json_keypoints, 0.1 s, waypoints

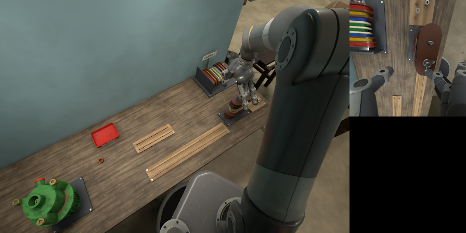R 595 194 204, 0 0 -100, -48 -88 0, 80, tips 0 -49 176, 30 122 159, 0 54 179, -30 125 157. Base. Head 29 60. Camera -2 189 846, 44 24 -87, 49 -87 0
{"arm": {"points": [595.3, 194.3, 323.9, 619.0, 237.9, 203.8, 571.1, 150.5, 203.9], "thumb": [0.0, -49.2, 176.1], "index": [30.3, 122.4, 159.1], "middle": [0.0, 53.7, 178.6], "ring": [-30.3, 124.6, 156.8]}, "base": [0.0, 0.0, 0.000], "head": [0.507, 1.049]}

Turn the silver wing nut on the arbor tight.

{"arm": {"points": [626.5, 183.8, 323.6, 647.2, 223.1, 203.5, 605.3, 144.1, 203.8], "thumb": [0.0, -48.8, 175.7], "index": [30.3, 125.8, 155.7], "middle": [0.0, 43.9, 177.5], "ring": [-30.3, 124.7, 156.7]}, "base": [0.1, 0.0, 0.000], "head": [0.501, 1.048]}
